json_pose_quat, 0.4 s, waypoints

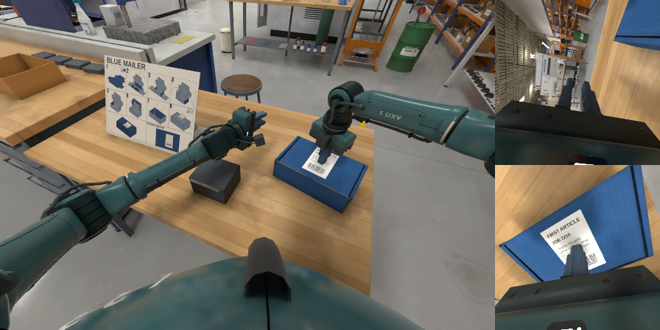R 559 -196 90, 1 -2 -100, -75 -66 0, 0. L 647 -1 172, 82 -55 -14, -12 9 -99, 18. Base. Head 4 47. Camera 107 6 531, 68 5 -73, 7 -100 0
{"right": {"position": [0.559, -0.196, 0.090], "rotation": [0.006, 0.911, -0.413, 0.008], "gripper": 0.000}, "left": {"position": [0.647, -0.001, 0.172], "rotation": [0.310, -0.354, 0.669, -0.576], "gripper": 0.018}, "base": [0.000, 0.000, 0.000], "head": [0.070, 0.819]}

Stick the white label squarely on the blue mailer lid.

{"right": {"position": [0.556, -0.195, 0.096], "rotation": [0.006, 0.912, -0.411, 0.001]}, "left": {"position": [0.649, -0.001, 0.170], "rotation": [0.311, -0.354, 0.670, -0.574]}}
